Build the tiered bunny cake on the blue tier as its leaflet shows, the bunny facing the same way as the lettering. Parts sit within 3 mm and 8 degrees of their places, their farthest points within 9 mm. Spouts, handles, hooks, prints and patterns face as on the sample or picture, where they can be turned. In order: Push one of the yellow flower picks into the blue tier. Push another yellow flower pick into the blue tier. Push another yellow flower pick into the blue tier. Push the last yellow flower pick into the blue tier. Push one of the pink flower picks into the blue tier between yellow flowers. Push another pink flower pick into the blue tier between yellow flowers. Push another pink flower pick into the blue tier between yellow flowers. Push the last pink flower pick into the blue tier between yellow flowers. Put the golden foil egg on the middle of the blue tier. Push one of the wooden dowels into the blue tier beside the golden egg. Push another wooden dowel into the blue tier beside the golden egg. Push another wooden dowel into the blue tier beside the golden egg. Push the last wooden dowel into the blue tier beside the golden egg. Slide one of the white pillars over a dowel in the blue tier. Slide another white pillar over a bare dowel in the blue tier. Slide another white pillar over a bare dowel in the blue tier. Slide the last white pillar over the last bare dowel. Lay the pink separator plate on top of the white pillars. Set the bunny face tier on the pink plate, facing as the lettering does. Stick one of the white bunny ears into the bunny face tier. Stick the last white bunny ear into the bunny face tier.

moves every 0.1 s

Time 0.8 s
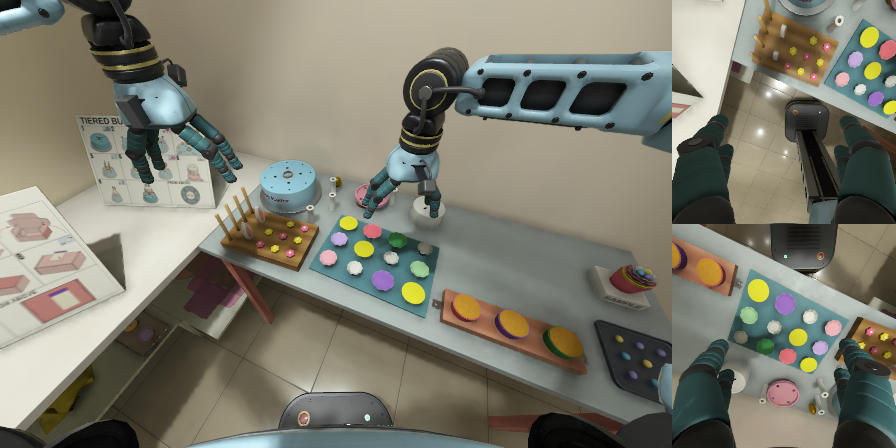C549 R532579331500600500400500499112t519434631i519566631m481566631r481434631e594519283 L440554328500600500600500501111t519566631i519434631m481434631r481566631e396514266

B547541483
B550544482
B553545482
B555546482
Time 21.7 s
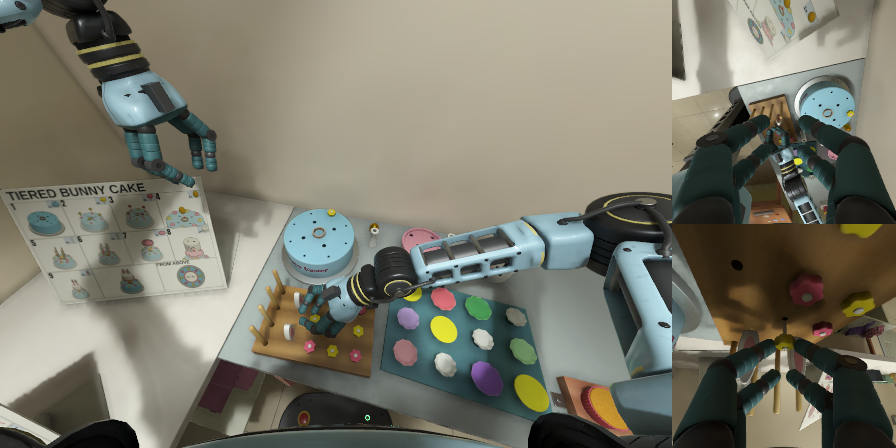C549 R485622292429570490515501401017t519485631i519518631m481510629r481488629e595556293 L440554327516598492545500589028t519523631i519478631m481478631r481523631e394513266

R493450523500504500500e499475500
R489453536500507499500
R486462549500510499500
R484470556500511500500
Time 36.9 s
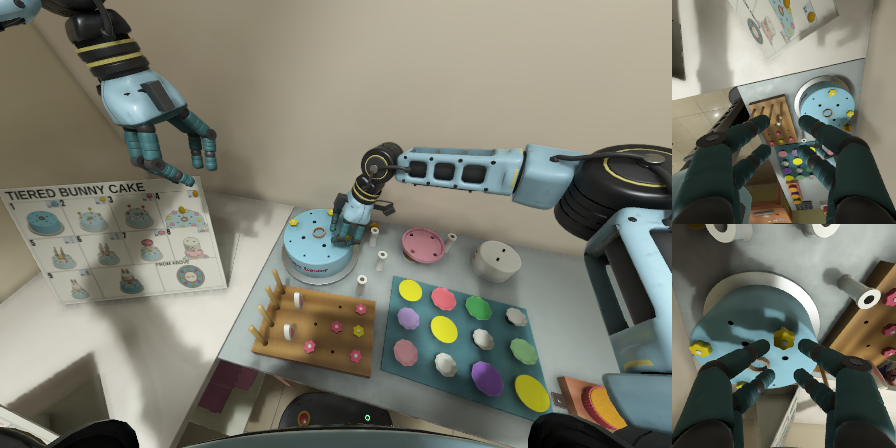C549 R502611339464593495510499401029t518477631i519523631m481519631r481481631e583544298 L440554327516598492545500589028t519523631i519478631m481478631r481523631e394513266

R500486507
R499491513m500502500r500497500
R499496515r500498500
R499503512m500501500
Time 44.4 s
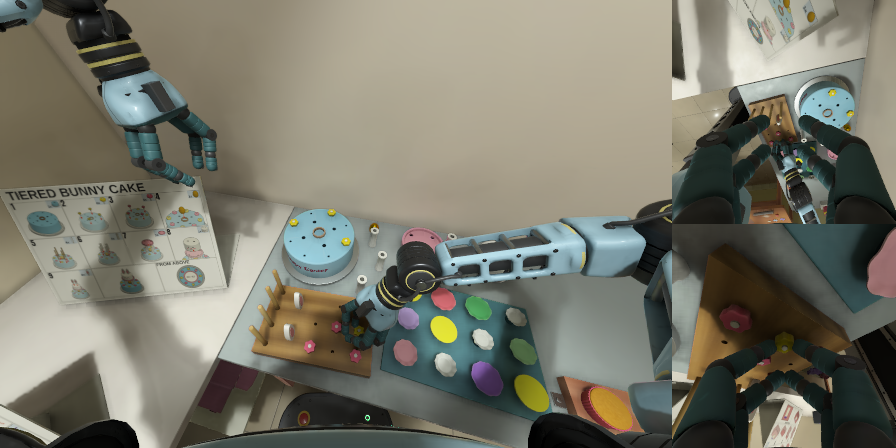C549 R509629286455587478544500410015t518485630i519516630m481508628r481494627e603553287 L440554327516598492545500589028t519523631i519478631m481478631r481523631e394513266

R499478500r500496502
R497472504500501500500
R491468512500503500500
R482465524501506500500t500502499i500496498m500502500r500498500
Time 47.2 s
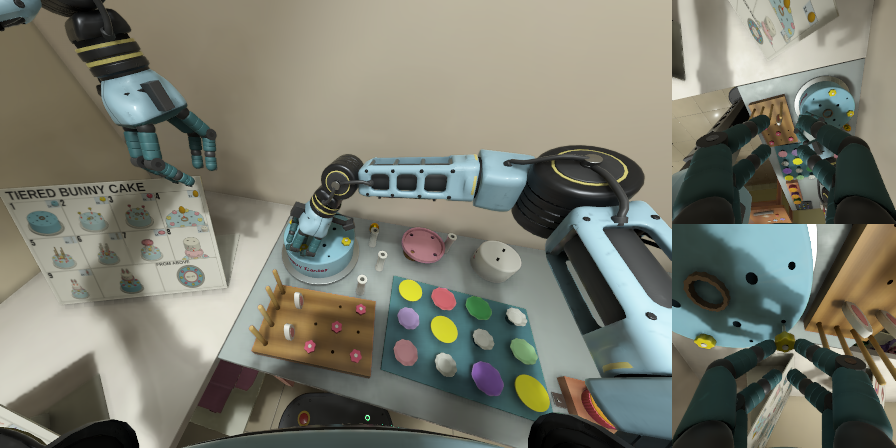C549 R476610330451587495508498400017t518485631i519518631m481511630r481490630e571546302 L440554327516598492545500589028t519523631i519478631m481478631r481523631e394513266

R501508500499500500500
R501510499
R501508499
R501505499
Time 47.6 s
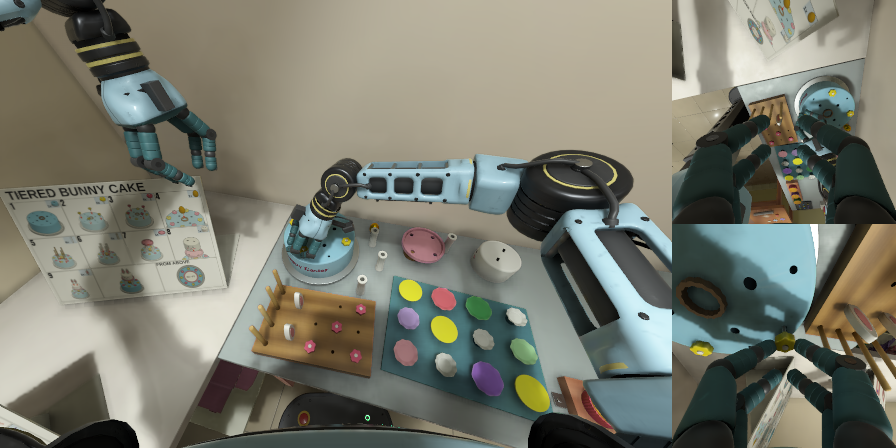C549 R476612330451587494508497400017t518485630i519518631m481511630r481490630e571548302 L440554327516598492545500589028t519523631i519478631m481478631r481523631e394513266

hold
hold
hold
R501501499500501500500t500502500i500496499
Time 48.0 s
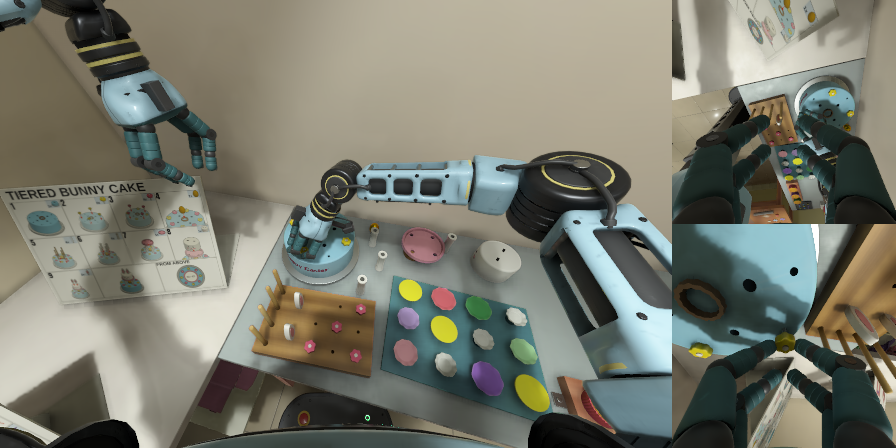C549 R476613330451587494508497400017t518485630i519518631m481511630r481490630e571548302 L440554327516598492545500589028t519523631i519478631m481478631r481523631e394513266

Rt500501500i500499500
R501500499499501500500t500499500i500501500m500501500r500499500
R501499499t500497500i500503500m500504500r500496500
R501492499500500500500t500495500i500505500m500506500r500494500
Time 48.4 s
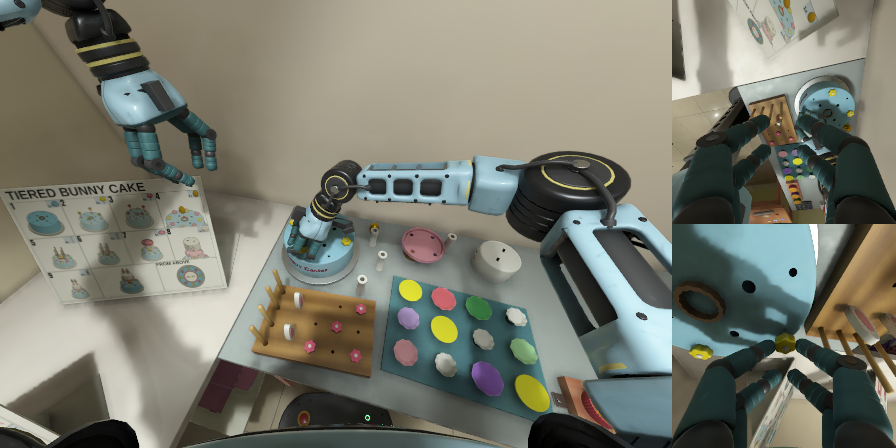C549 R476613330451587494507497400020t518483631i519519631m481512630r481489630e571548302 L440554327516598492545500589028t519523631i519478631m481478631r481523631e394513266

R501486499501499500500t500493500i500506500m500509501r500490501
R500484502t500496500i500502500m500508501r500491501
R500486506
R500491512
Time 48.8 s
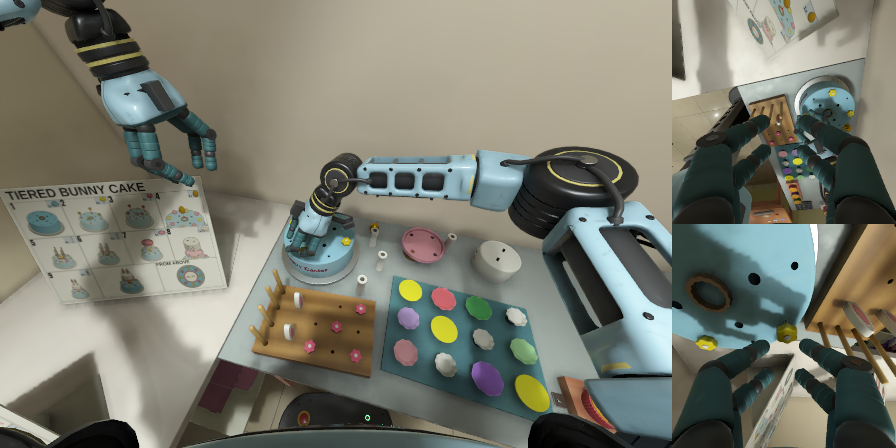C549 R476609331451587494508497400030t518478631i519523631m481520630r481480630e571546302 L440554327516598492545500589028t519523631i519478631m481478631r481523631e394513266

R499496515m500502501
R500503512r500499501
R500509507
R501512502
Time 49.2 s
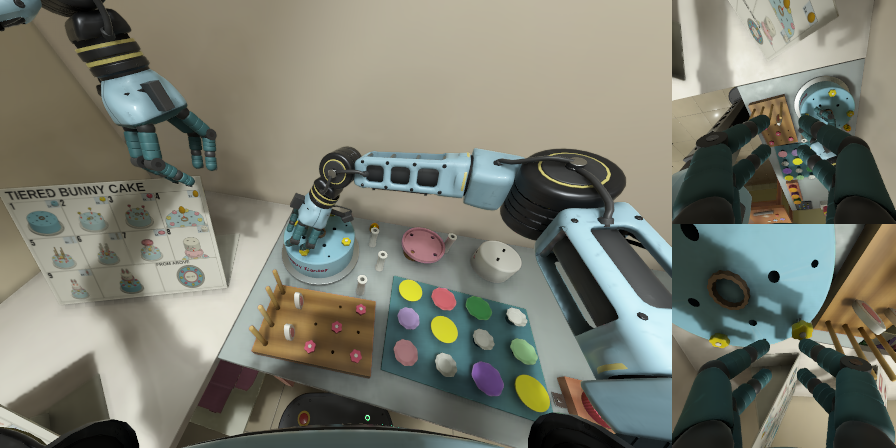C549 R475609335451587494508497400029t518478631i519523631m481522631r481478631e569548302 L440554327516598492545500589028t519523631i519478631m481478631r481523631e394513266

R501514500
R501515499
R501516499
R501512499
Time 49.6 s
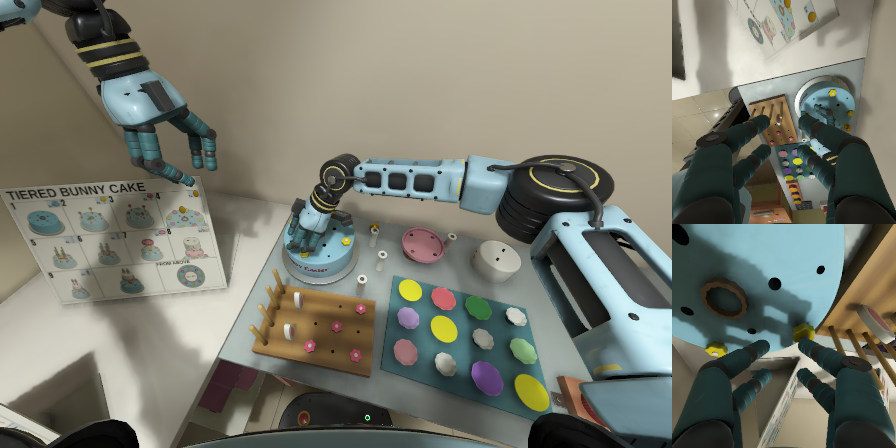C549 R475613336451587494508497400029t518478631i519523631m481523631r481478631e568550303 L440554327516598492545500589028t519523631i519478631m481478631r481523631e394513266

hold
R502499499
R501493499
R501488499
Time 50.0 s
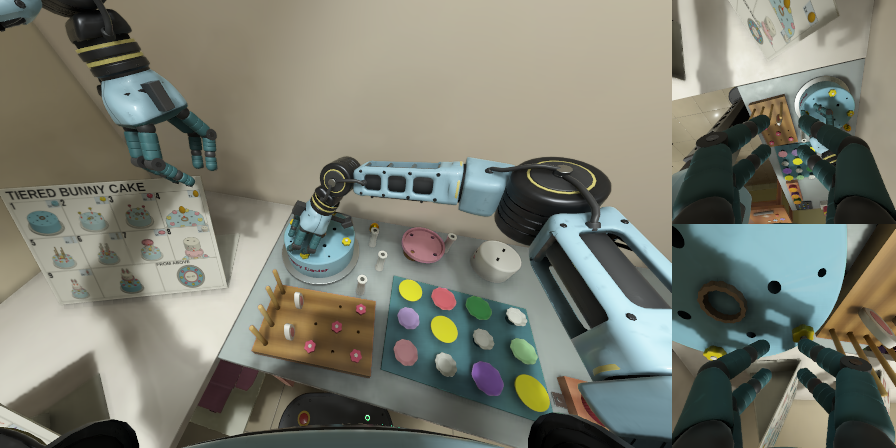C549 R475614335451587494508497400029t518478631i519522631m481523631r481478631e568550303 L440554327516598492545500589028t519523631i519478631m481478631r481523631e394513266

R501485499
hold
R501493498
hold
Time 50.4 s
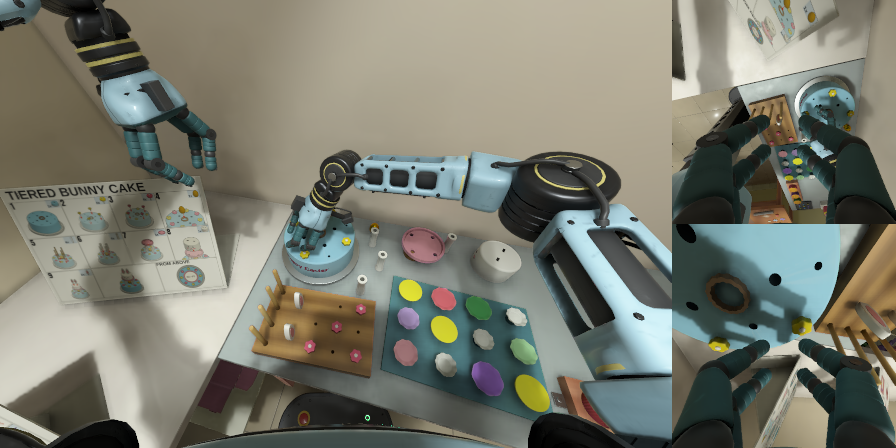C549 R475610335451587494508497400029t518478631i519523631m481523631r481478631e569548303 L440554327516598492545500589028t519523631i519478631m481478631r481523631e394513266

R501499499
hold
hold
hold
R506500487499505498500t500494501i500506500m500506500r500494500
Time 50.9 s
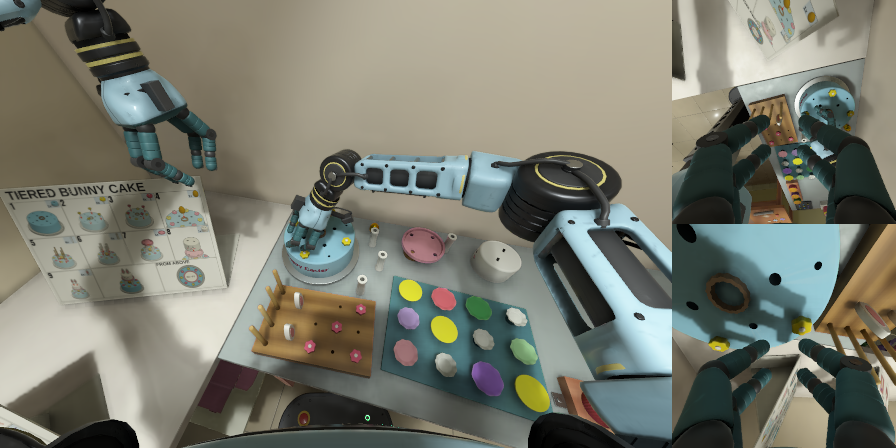C549 R475610335451587494508497400029t518478631i519523631m481523631r481478631e569548303 L440554327516598492545500589028t519523631i519478631m481478631r481523631e394513266

R512500475499510497500t500489501i500510500m500511500r500489500
R519501460499516494500t500490500
R524503450499520494500e522465490
R527505443499522493500e517463489
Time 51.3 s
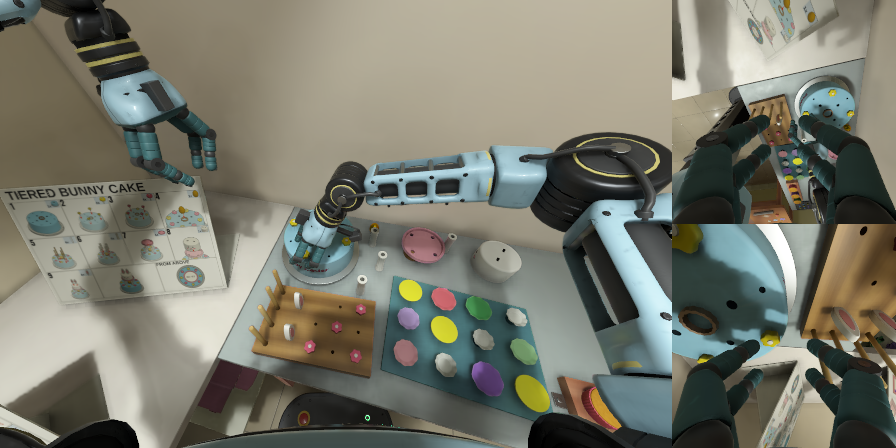C549 R481611324456590502490497401049t518467631i519532631m481533631r481468631e574541301 L440554327516598492545500589028t519523631i519478631m481478631r481523631e394513266

R528508441499524493500m500501500e513462488
R528511440499524493500e507467489
R528514441499524494500e501473491
R527520442499524495500
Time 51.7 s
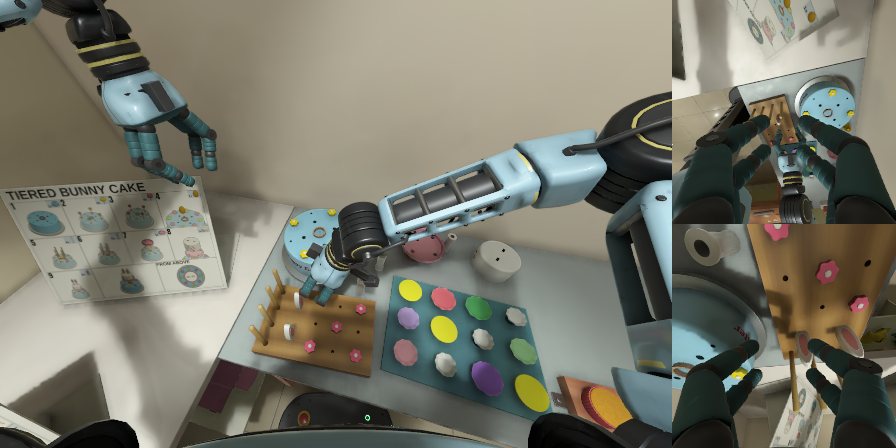C549 R490615306464593512464498407050t518467631i519532631m481533631r481467631e578530297 L440554327516598492545500589028t519523631i519478631m481478631r481523631e394513266

R526526445500523495500
R520530457500518496500e493515508
R513530470500512498500e496528510
R507521485e499526507
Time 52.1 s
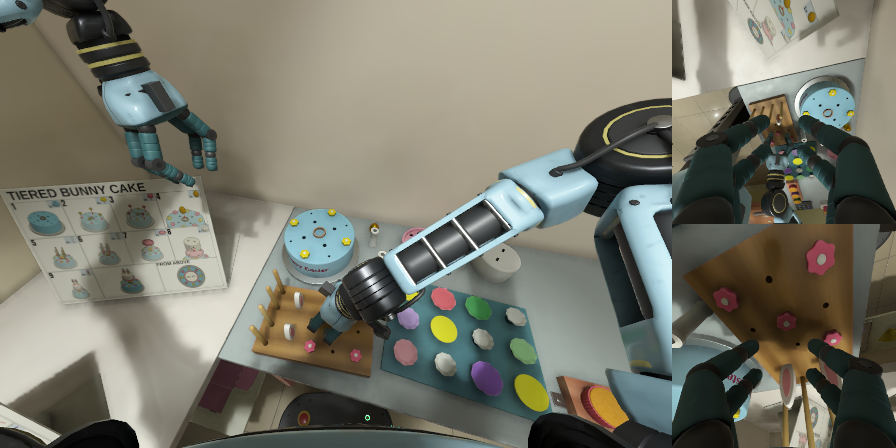C549 R496624293471594519447500415050t518467631i519532631m481533631r481467631e576532299 L440554327516598492545500589028t519523631i519478631m481478631r481523631e394513266

R504512493500503500500
R502504497
hold
hold
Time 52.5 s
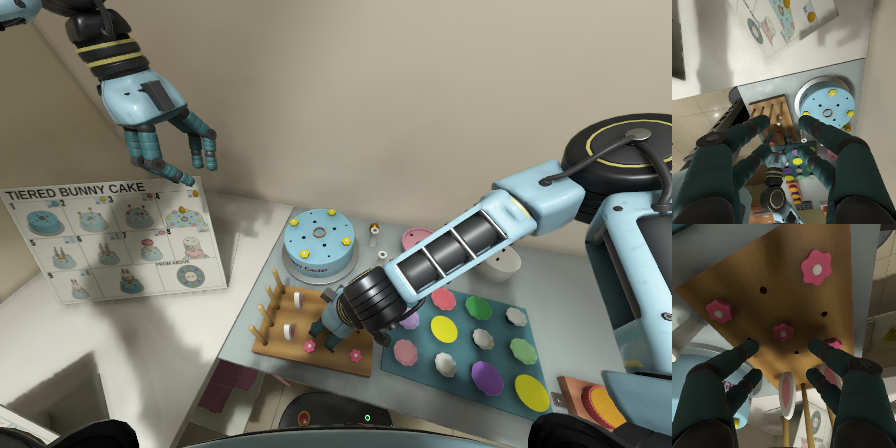C549 R496626292471594519445500416050t518467631i519532631m481533631r481467631e576536299 L440554327516598492545500589028t519523631i519478631m481478631r481523631e394513266

hold
R501507499t501512500i500488500m500488500r500512500e502512502
R501514499e503524503
R501517499t500512500i500488500m500487500r500513500e504529503
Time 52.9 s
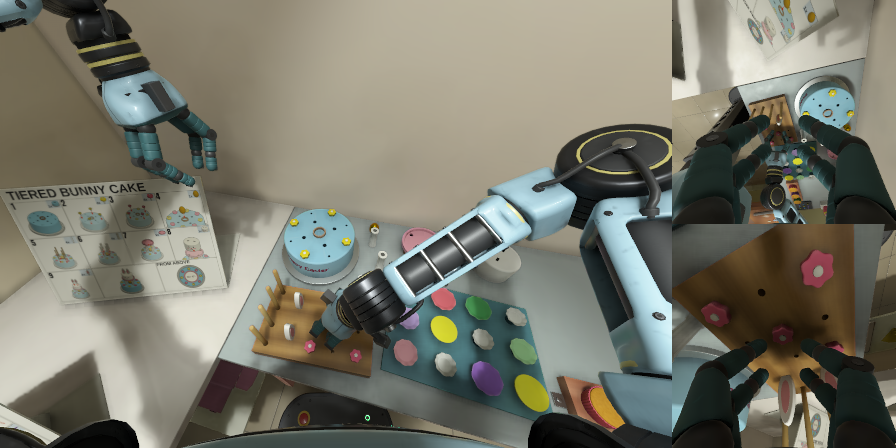C549 R496629292471594519445500416031t519477631i519523631m481524631r481476632e576539300 L440554327516598492545500589028t519523631i519478631m481478631r481523631e394513266

R501514499t500502499i500497499m500497499r500503499e505525502
R501509499t500505499i500492498m500492498r500508498e504516501
Rt500505500i500495500m500495500r500505500
Rt500504500
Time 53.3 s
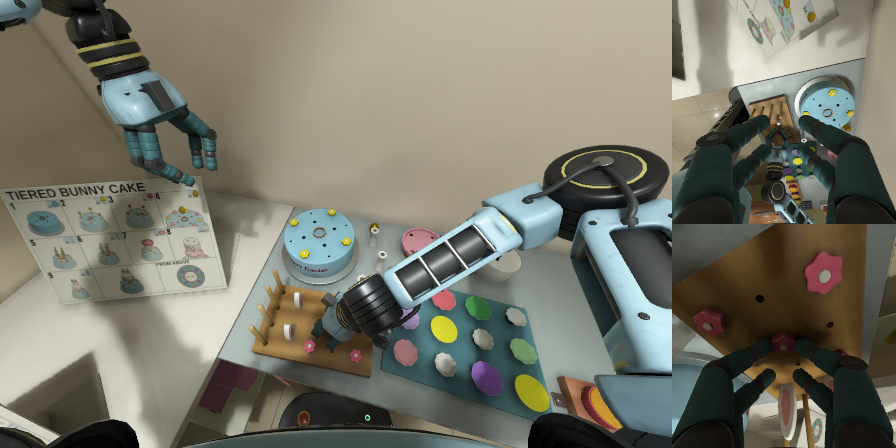C549 R496631292471594519445500416021t519481631i519518631m481517631r481483631e578545301 L440554327516598492545500589028t519523631i519478631m481478631r481523631e394513266

Rt500501500i500498500m500499500r500501500
Rt500504498i500492497m500494497r500506497
Rt500509496i500486494m500488494r500512494
Ri500485494m500488495r500512495e502503500
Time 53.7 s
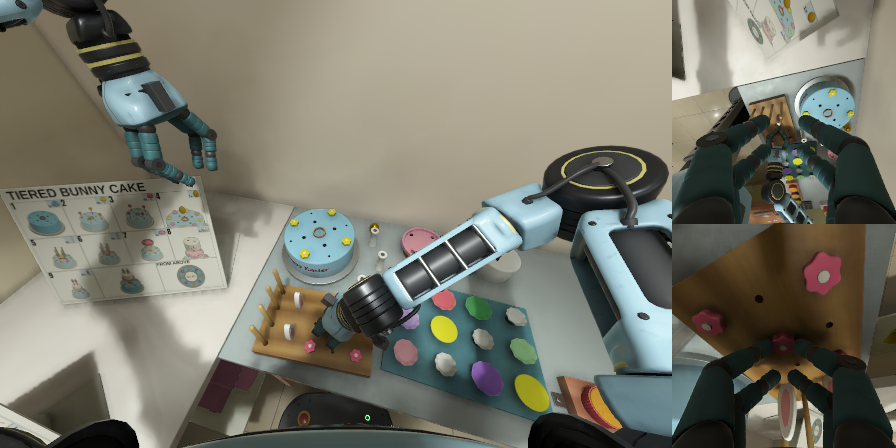C549 R496631292471594519445500416018t519482630i519517630m481509627r481491628e578545301 L440554327516598492545500589028t519523631i519478631m481478631r481523631e394513266

R501500499t500510497i500484494m500490496r500510496e503508499
Re505510499
R501499500m500495499e506510499
R501496499e506510498
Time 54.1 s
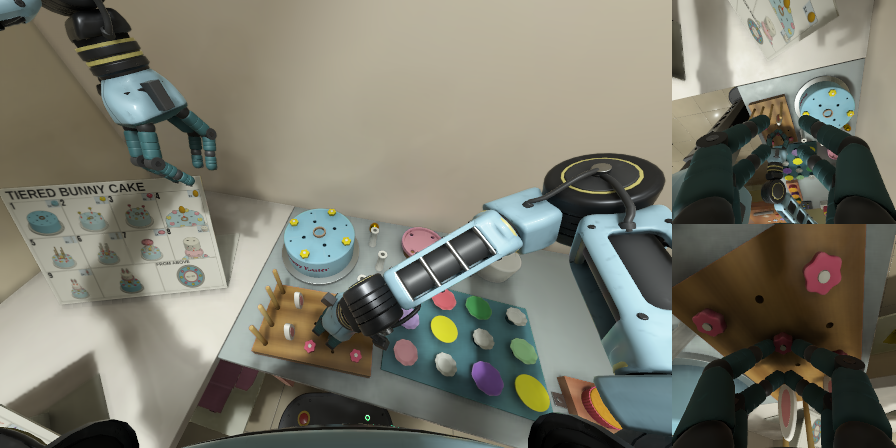C549 R496631292471594519445500416015t519484630i519515630m481506627r481494627e579548300 L440554327516598492545500589028t519523631i519478631m481478631r481523631e394513266

R501492499t500505499i500491498m500500501r500500501e506505498
R501485499t500502500i500496499m500504502r500496502e506501497
R500479500500501500500e505491498
R498473503
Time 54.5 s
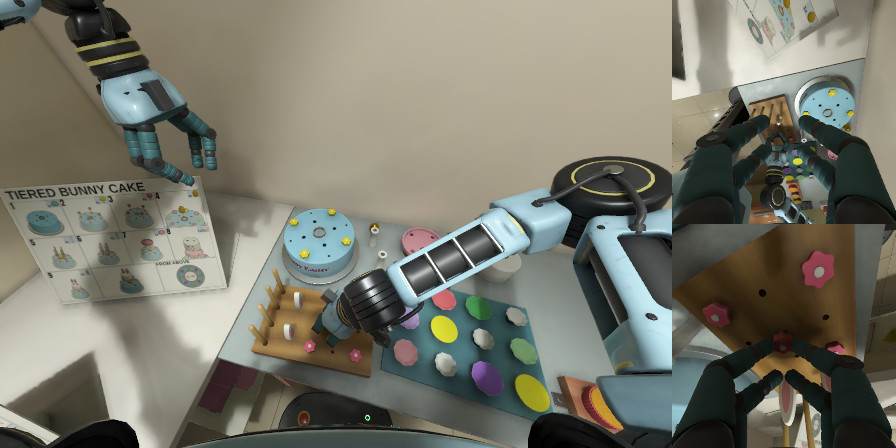C549 R496627292471594519445500416016t519483631i519515630m481509629r481491628e581548300 L440553327516598492545500589028t519523631i519478631m481478631r481523631e394513266

R494469510500503500500t500505499i500494498m500501500r500500501
R486466524500505500500
R478466538500508499500
R472467549500510499500t500504499
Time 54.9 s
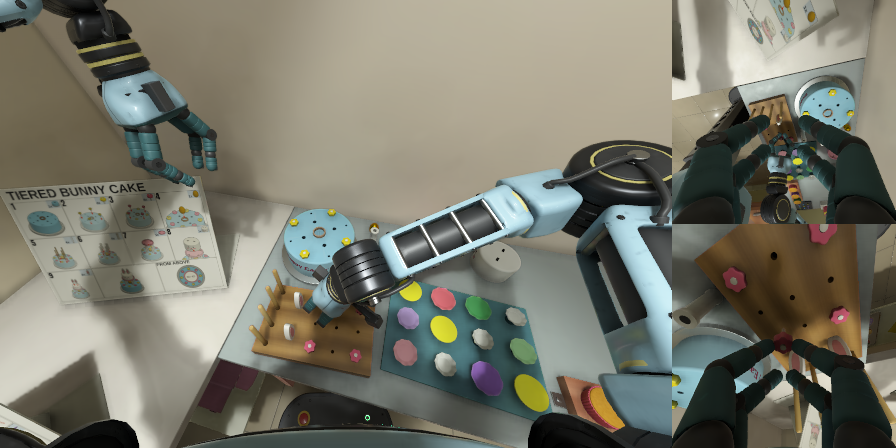C549 R492616300473594520440500420016t519483631i519515630m481510629r481491629e580543300 L440554327516598492545500589028t519523631i519478631m481478631r481523631e394513266

R468469555500511500500i500495499r500499500e472490506
R466472558500512501500e468492506
R465476560500513501500i500494499e464495506
R464480561501513501500i500493497r500501499
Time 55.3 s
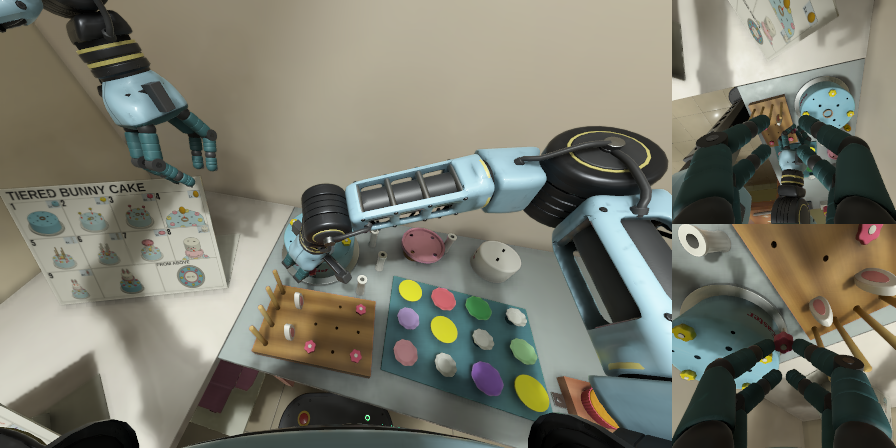C549 R481608319476594523430500428017t519483631i519516631m481510629r481490629e570540301 L440554327516598492545500589028t519523631i519478631m481478631r481523631e394513266

R464485562501513501500i500492497m500499500
R465492561502513501500t500505498
R467500558502512501500i500492497m500498499r500502499
R475510546502510501500
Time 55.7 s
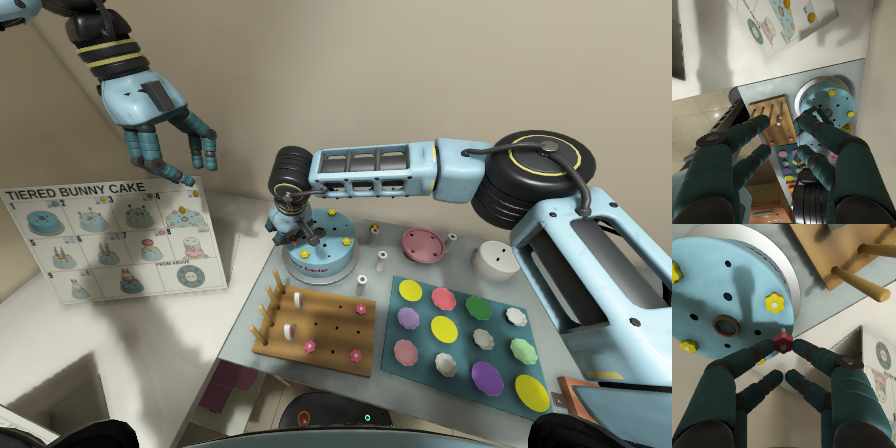C549 R470605338480594526421500439016t519484631i519516631m481508628r481492628e556542303 L440554327516598492545500589028t519523631i519478631m481478631r481523631e394513266

R483516531i500491497
R492515516502504501500t500506498i500490496m500498499r500502499
Ri500489496m500497499r500503499
R501504502t500507498
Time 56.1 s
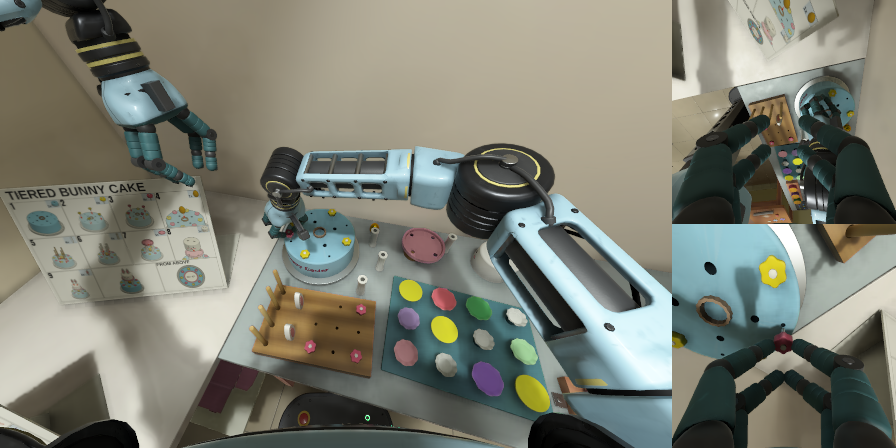C549 R467610344480594528418500442015t519484630i519515631m481507628r481493628e549546302 L440554327516598492545500589028t519523631i519478631m481478631r481523631e394513266

R501501500501500500500t500505499i500492498m500501501r500499501
Rt500503500i500495499m500504502r500496502
hold
Rt500503499
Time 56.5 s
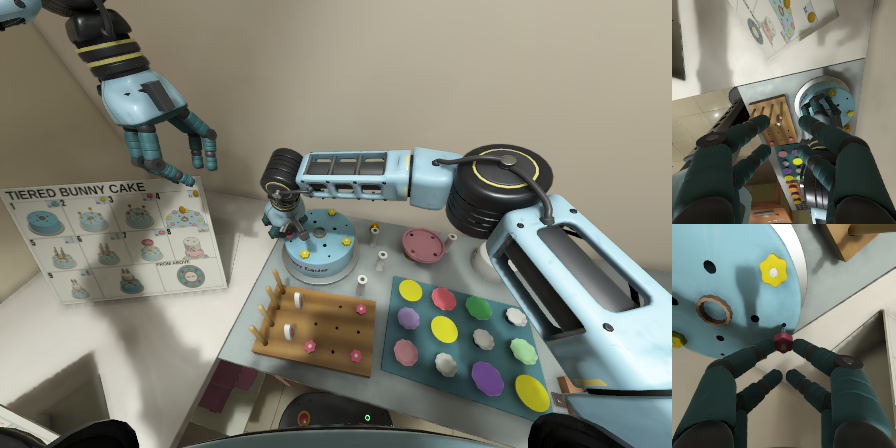C549 R466610345480594528418500442016t519483631i519516631m481510629r481490629e548546302 L440554327516598492545500589028t519523631i519478631m481478631r481523631e394513266

R501501499
R501505498
R501508498t500502499i500496498m500501500r500499500
R501510498501499500500
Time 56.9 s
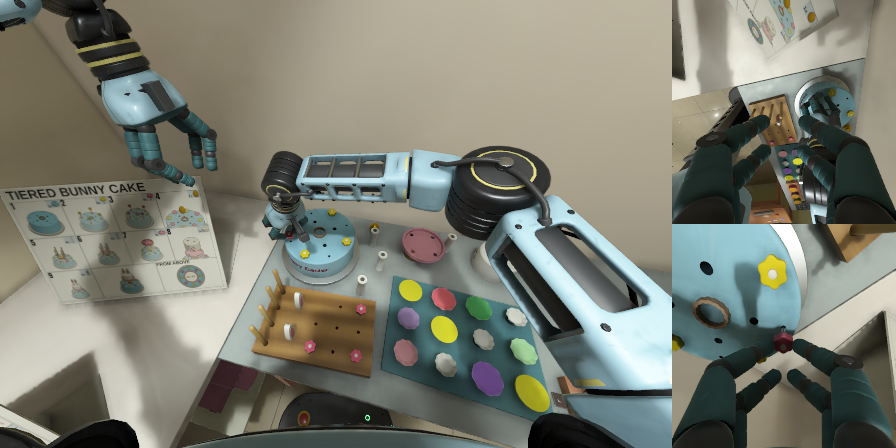C549 R466612345480594528418500442017t519483631i519516631m481511630r481489629e548547303 L440554327516598492545500589028t519523631i519478631m481478631r481523631e394513266

R501509499
Rt500503499i500494498
Rm500499500r500501500
Rt500504499
Rt500505499i500493498m500497499r500503499
Ri500491498m500497499r500503499
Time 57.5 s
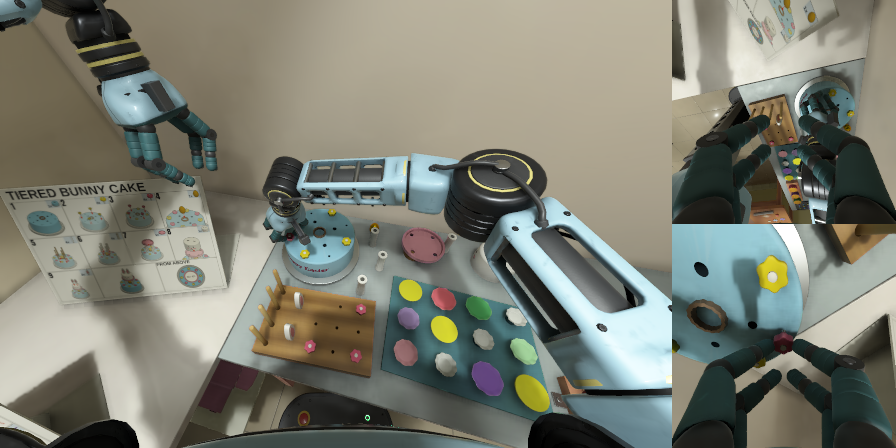C549 R466613345480594529419501442017t519483631i519516631m481510629r481490629e548548303 L440554327516598492545500589028t519523631i519478631m481478631r481523631e394513266

Rt500504499i500493498
R501500499500501501500t500501499i500498499m500501500r500499500
Rt500499500i500502500m500503501r500497501
Rt500496500i500504500m500505501r500495501
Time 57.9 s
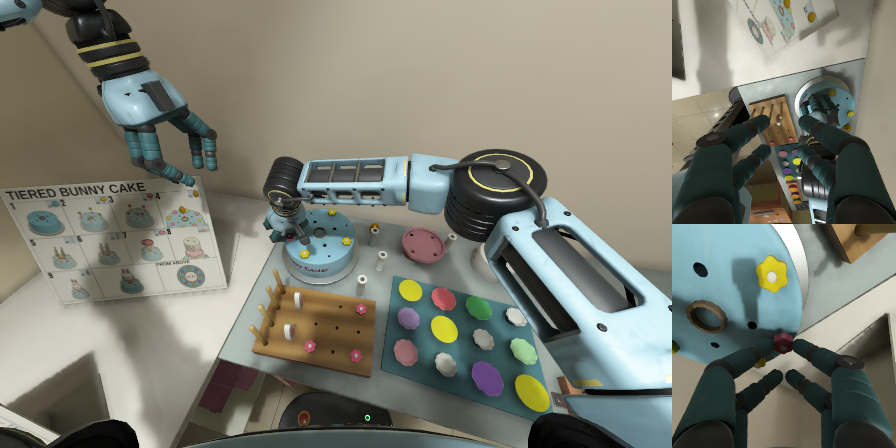C549 R466614345480594529418500442018t519483631i519517631m481510629r481491629e548548303 L440554327516598492545500589028t519523631i519478631m481478631r481523631e394513266

R501498499t500495500i500505500m500507501r500493501
R501492499t500494500i500505500m500510501r500490501
R502486499t500498500r500491501
R505485501m500506501
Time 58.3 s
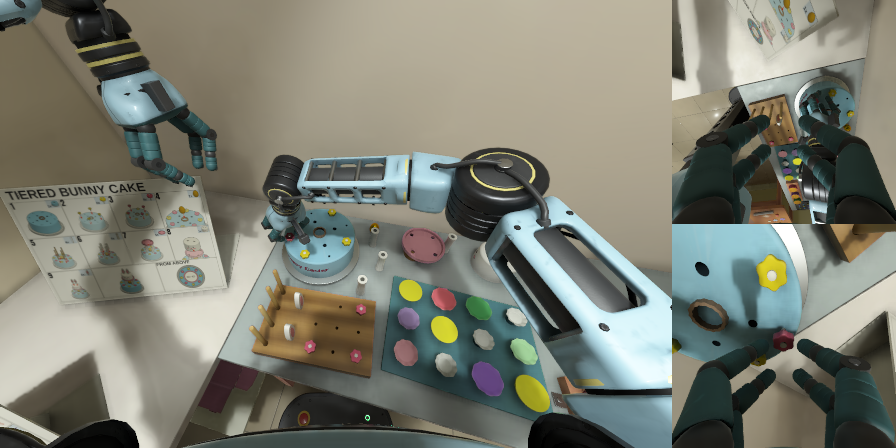C549 R466612345480594529418500442029t519477631i519522631m481519630r481481630e549547303 L440554327516598492545500589028t519523631i519478631m481478631r481523631e394513266

R509487504m500504501r500496501
R513492508
R515497510
R512505507
